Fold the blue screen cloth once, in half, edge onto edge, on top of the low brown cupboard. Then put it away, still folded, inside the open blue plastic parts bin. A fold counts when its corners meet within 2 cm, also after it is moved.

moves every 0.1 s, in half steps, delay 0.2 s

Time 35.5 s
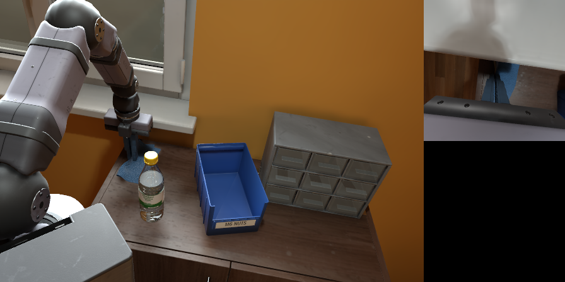C539 R455681448502600509599500486020e448555391

R500498500
R500484500
R500468498
R501460490498500502500
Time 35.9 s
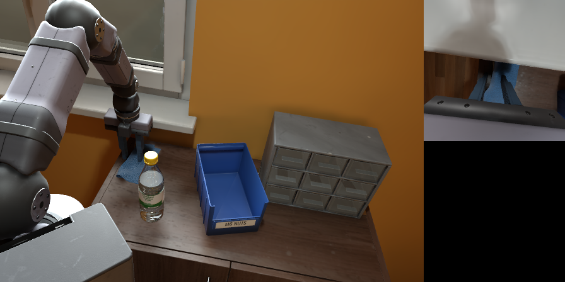C539 R455681448502600508599500486038e448555391

R504460478
R508464455494500501500
R510470433492500501500
R509484421492500501500
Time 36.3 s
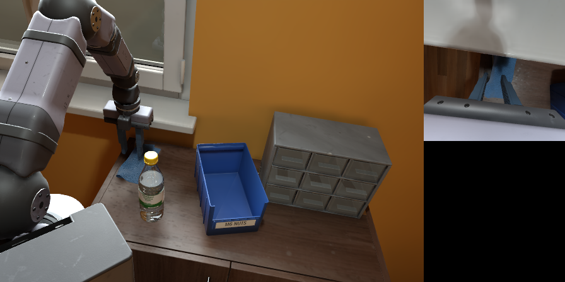C539 R455673445501600508599500486038e449549387

R507500421492500501500
R506506437492500501500
R504504455494500501500
R502502478
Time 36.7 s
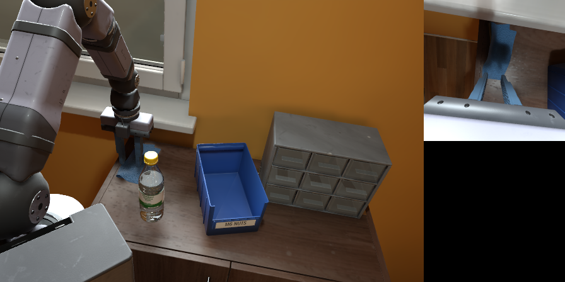C539 R458670428500600502599500486038e450540380

hold
hold
hold
hold
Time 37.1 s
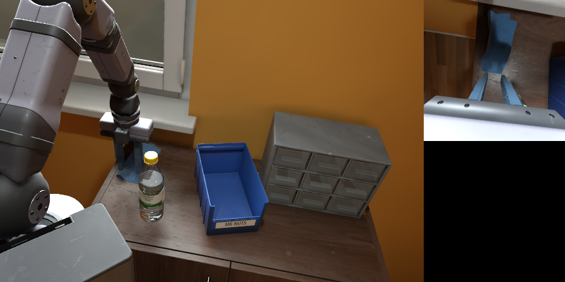C539 R458670424500600500599500486038e450539378

R500516498
R502534498
R504544496
R504544498
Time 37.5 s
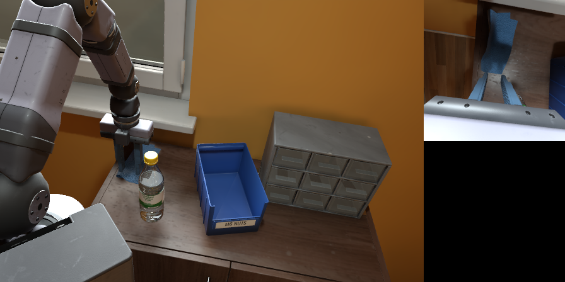C539 R458673424500600500599500486038e450540379

R502534498
R500524498
R500518500
R500516500
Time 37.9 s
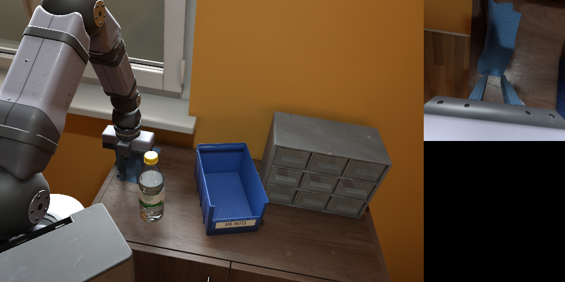C539 R459681423500600500599500486038e452545384

R500510500
hold
hold
R500506500498500500497
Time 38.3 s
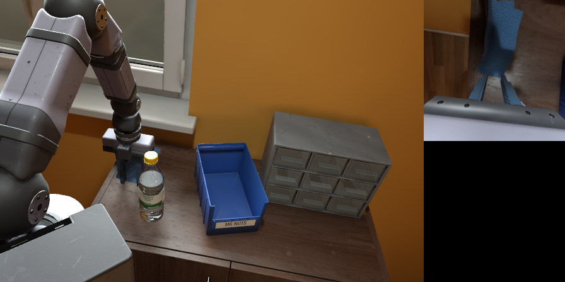C539 R459683423500600501599500486038e452547385

hold
R500508500500500500497
hold
R500506498498500500497
hold
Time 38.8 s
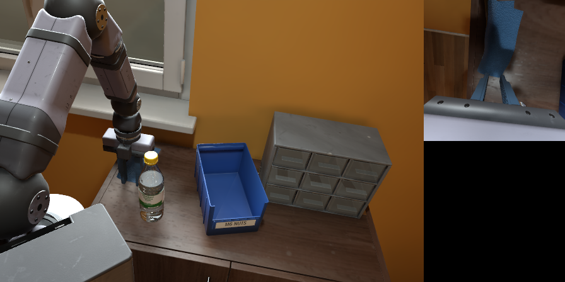C539 R459683423500600501599500486032e452547385

R500508498498500500497
hold
R500508498500500500497
hold
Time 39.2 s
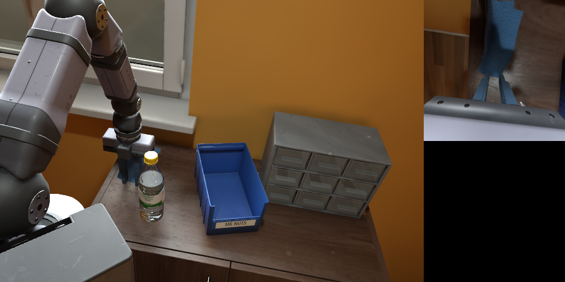C539 R459683423500600500599500486028e452547385

R500506498498500500497
hold
R500508498498500500497
hold
